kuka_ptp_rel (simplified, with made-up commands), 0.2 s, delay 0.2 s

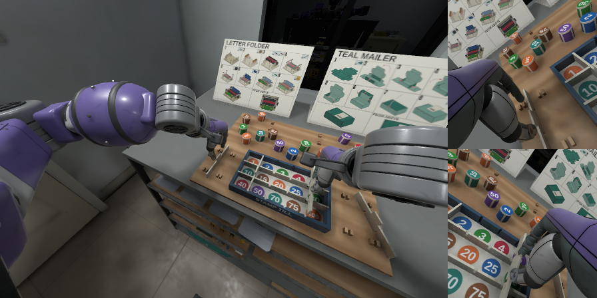R joints 131 41 -101 133 53 -85 97, 463 -73 86, 4 0 -100, 100 -1 4, 13, tips 15 26 124, 16 64 126, 7 44 63, -10 43 56. L joints 95 67 -65 136 48 -80 65, 465 200 69, 4 0 -100, -100 4 -4, 25, tips 15 -19 124, 15 -75 125, 6 -43 74, -10 -40 66. Torso joints 366. Base. Camera 178 37 398, 64 32 -70, 45 -89 0

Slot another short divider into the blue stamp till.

R: PTP_REL {A1 -0.05, A2 0.05, A3 -0.04, A4 0.03, A5 -0.08, A6 0.03, A7 0.01}
R: GRIP(0.0)
L: PTP_REL {A1 0.01, A2 -0.07, A3 -0.01, A4 -0.04, A5 -0.01, A6 -0.05, A7 0.00}
